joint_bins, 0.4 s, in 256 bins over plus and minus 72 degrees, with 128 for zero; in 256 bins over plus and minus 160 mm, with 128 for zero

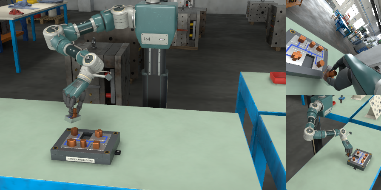R joints 64 60 -84 115 26 -80 81, 538 -259 120, 6 -18 -98, 94 -33 11, 11, tips 17 28 124, 15 62 126, 7 45 63, -10 43 56, -22 42 51. Torso joints 746. Base. Camera 1720 230 698, -92 -15 -37, -17 99 1

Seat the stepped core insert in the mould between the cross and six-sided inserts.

132 117 123 117 126 148 107 0 128 128 128 128 128 128 128 128 128 128 128 128 128 128 128 128 128 128 128
